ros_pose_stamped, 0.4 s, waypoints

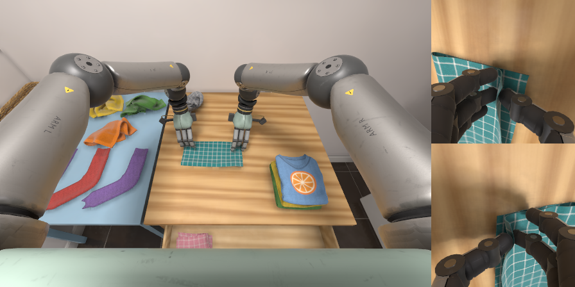R 585 -94 823, -32 13 -94, -95 -4 32, 0, tips 0 1 139, 23 34 153, 0 15 148, -23 40 153. L 584 117 825, -31 -13 -94, 95 -4 -31, 0, tips 0 5 142, 23 -15 147, 0 -13 146, -23 -24 147. Base. Head 0 54. Camera 130 0 1452, 58 0 -82, 0 -100 0
right_pose: {position: {x: 0.5849, y: -0.0937, z: 0.8231}, orientation: {x: 0.703, y: -0.689, z: -0.160, w: 0.068}}
right_gripper: {position: 0.0000}
right_thumb: {thumb_x: 0.0000, thumb_y: 0.0009, thumb_z: 0.1392}
right_index: {index_x: 0.0230, index_y: 0.0341, index_z: 0.1527}
right_middle: {middle_x: 0.0000, middle_y: 0.0150, middle_z: 0.1481}
right_ring: {ring_x: -0.0230, ring_y: 0.0396, ring_z: 0.1529}
left_pose: {position: {x: 0.5843, y: 0.1167, z: 0.8252}, orientation: {x: -0.703, y: -0.690, z: 0.159, w: 0.064}}
left_gripper: {position: 0.0000}
left_thumb: {thumb_x: 0.0000, thumb_y: 0.0048, thumb_z: 0.1423}
left_index: {index_x: 0.0230, index_y: -0.0152, index_z: 0.1471}
left_middle: {middle_x: 0.0000, middle_y: -0.0128, middle_z: 0.1457}
left_ring: {ring_x: -0.0230, ring_y: -0.0245, ring_z: 0.1466}
base: {forward: 0.0000, left: 0.0000, turn_left: 0.000}
head: {pan: 0.001, tilt: 0.950}

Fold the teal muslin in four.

right_pose: {position: {x: 0.5848, y: -0.0937, z: 0.8232}, orientation: {x: 0.703, y: -0.689, z: -0.160, w: 0.068}}
right_gripper: {position: 0.0464}
right_thumb: {thumb_x: 0.0000, thumb_y: -0.0378, thumb_z: 0.1442}
right_index: {index_x: 0.0230, index_y: 0.0251, index_z: 0.1468}
right_middle: {middle_x: 0.0000, middle_y: 0.0282, middle_z: 0.1453}
right_ring: {ring_x: -0.0230, ring_y: 0.0278, ring_z: 0.1475}
left_gripper: {position: 0.0323}
left_thumb: {thumb_x: 0.0000, thumb_y: 0.0300, thumb_z: 0.1449}
left_index: {index_x: 0.0230, index_y: -0.0217, index_z: 0.1465}
left_middle: {middle_x: 0.0000, middle_y: -0.0237, middle_z: 0.1467}
left_ring: {ring_x: -0.0230, ring_y: -0.0223, ring_z: 0.1467}
base: {forward: -0.0002, left: 0.0000, turn_left: 0.000}
head: {pan: 0.003, tilt: 0.950}
